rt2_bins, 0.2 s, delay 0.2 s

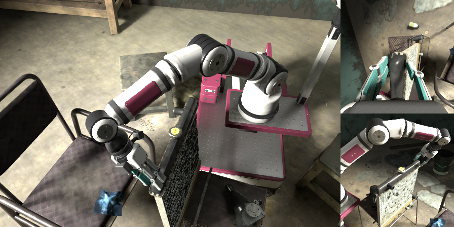R 836 -349 893, 9 51 -86, -15 -84 -52, 47. Camera 1231 -218 1696, -63 -12 -77, -17 98 -1

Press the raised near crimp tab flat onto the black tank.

0 128 129 126 128 128 129 163
